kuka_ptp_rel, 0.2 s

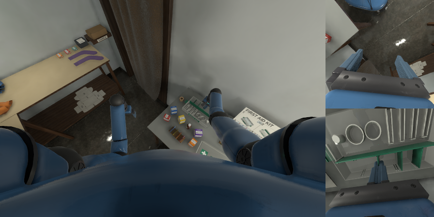R joints 22 33 38 0 -72 24, 561 -410 54, 0 0 -100, 72 70 0, 2. L joints 5 0 112 0 -110 -5, 435 247 196, 4 1 -100, 0 100 1, 94. Torso joints 831. Base. Camera 94 -2 938, 47 -2 -88, -3 -100 0

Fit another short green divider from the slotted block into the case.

R: PTP_REL {A1 0.00, A2 0.84, A3 -2.57, A4 0.00, A5 1.73, A6 0.00}
R: GRIP(0.0)
